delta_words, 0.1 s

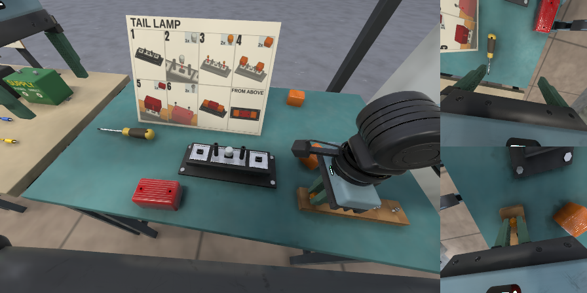R 214 344 130, 0 100 1, 16 -1 99, 15. L -281 149 242, 0 100 0, -15 0 -99, 110. Base. Head 4 52. Camera 384, 0 79 62, 100 0 0

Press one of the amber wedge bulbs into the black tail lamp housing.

R up 19 close 5 L right 0
